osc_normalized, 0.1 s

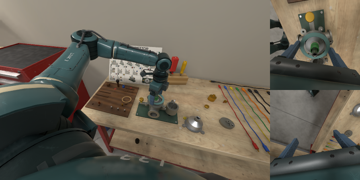R 362 -318 1101, -1 0 -100, 50 87 0, 110. L 474 197 934, 1 -1 -100, 100 3 1, 89. Base. Head 38 42. Camera 95 51 1331, 59 46 -66, 61 -79 0

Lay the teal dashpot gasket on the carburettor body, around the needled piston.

[0.000, 0.000, 0.000, 0.000, 0.000, 0.000, -1.00, -0.004, 0.004, -0.034, 0.000, 0.000, 0.000, -0.59, 0.000, 0.000, 0.000, 0.000, 0.000]
